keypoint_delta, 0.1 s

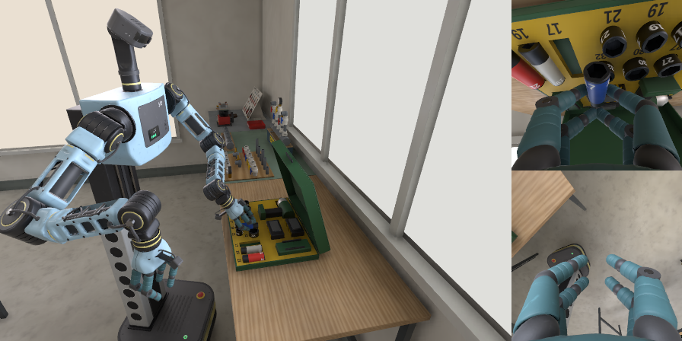R -243 552 477, 0 100 0, -46 0 -89, 24, tips 18 -20 131, 19 21 131, -19 20 131, -19 -20 131. L -29 715 933, 60 80 10, -7 -7 99, 19, tips 19 18 130, 19 -17 131, -19 -5 126, -19 5 127. Base. Camera 812, 0 45 89, 100 1 0

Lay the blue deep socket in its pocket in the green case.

R500500500498500497502500504i500500500m500500500r500500500 L504520472502504469505494499t500475488i500538477m500523485r500478486 B500500500
